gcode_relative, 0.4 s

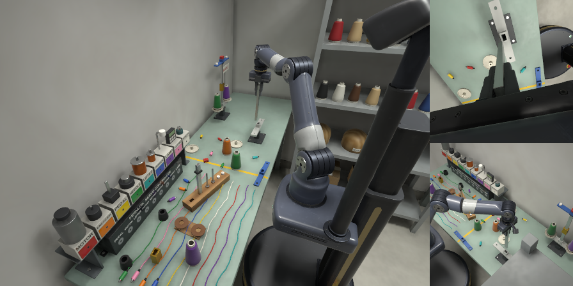R 402 -445 309, 0 2 -100, -100 2 0, 12. Base. Camera 125 785 830, 34 -75 -57, -92 -40 -2

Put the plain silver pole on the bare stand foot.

G91 G1 X-6.4 Y-7.0 Z-14.5 A-0.3 B0.3 C0.5 S0.0
